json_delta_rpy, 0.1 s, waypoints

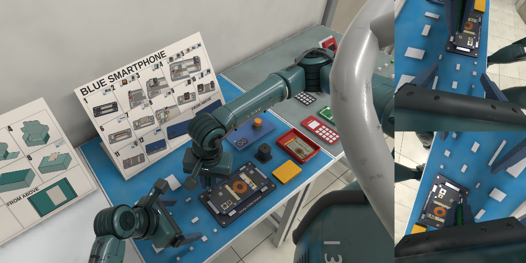R 406 -97 884, 1 0 -100, 89 46 1, 12. L 403 9 867, -16 -62 -76, -97 26 0, 100. Base. Camera 151 191 1525, 46 -48 -75, -77 -64 -7

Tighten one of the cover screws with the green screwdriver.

{"right": {"position": {"x": -0.5, "y": -0.4, "z": -1.8}, "rotation": {"roll": 0.0, "pitch": 0.1, "yaw": -14.5}, "grip": 0.00}, "left": {"position": {"x": 0.2, "y": -0.2, "z": -0.3}, "rotation": {"roll": 0.0, "pitch": 0.1, "yaw": 0.0}}, "base": {"forward": -0.5, "left": -0.3, "turn_left": 0.0}}
